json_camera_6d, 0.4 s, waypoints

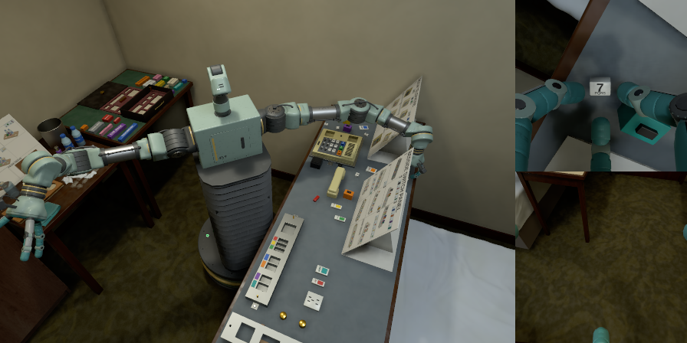R -645 215 882, -15 96 -24, -77 4 63, 142, tips 0 -82 147, 71 41 147, -71 41 147. L 691 15 1540, 5 70 72, -80 46 -39, 33, tips 0 24 146, 21 -12 146, -21 -12 147. Base. Camera 1182, -6 -70 -71
{"right": {"position": [-0.645, 0.215, 0.882], "rotation": [-0.616, -0.281, -0.736, -0.774, 0.043, 0.632], "gripper": 0.142, "thumb": [0.000, -0.082, 0.147], "index": [0.071, 0.041, 0.147], "middle": [-0.071, 0.041, 0.147]}, "left": {"position": [0.691, 0.015, 1.540], "rotation": [0.601, 0.551, -0.579, -0.798, 0.461, -0.389], "gripper": 0.033, "thumb": [0.000, 0.024, 0.146], "index": [0.021, -0.012, 0.146], "middle": [-0.021, -0.012, 0.147]}, "base": [0.000, 0.000, 0.000]}

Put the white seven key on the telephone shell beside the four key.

{"right": {"position": [-0.645, 0.215, 0.882], "rotation": [-0.616, -0.280, -0.736, -0.774, 0.043, 0.632], "gripper": 0.142, "thumb": [0.000, -0.082, 0.147], "index": [0.071, 0.041, 0.147], "middle": [-0.071, 0.041, 0.147]}, "left": {"position": [0.692, 0.028, 1.553], "rotation": [0.597, 0.553, -0.581, -0.801, 0.455, -0.389], "gripper": 0.032, "thumb": [0.000, 0.024, 0.147], "index": [0.021, -0.012, 0.146], "middle": [-0.021, -0.012, 0.147]}, "base": [0.000, 0.000, 0.000]}
